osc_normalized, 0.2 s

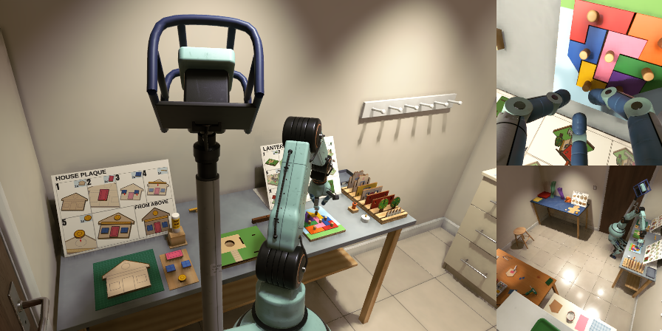R 382 -368 83, 19 -25 -95, 19 96 -22, 26, tips 0 -20 147, 18 10 147, -18 11 147. Base. Camera -640 329 893, 83 -29 -47, -30 -95 6

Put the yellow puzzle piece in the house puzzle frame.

[-0.046, 0.034, 0.186, -0.246, -0.205, 0.038, 0.64, 0.000, 0.000, 0.000, 0.000, 0.000, 0.000, 0.000, 0.000, 0.000, 0.000, 0.000, 0.000]
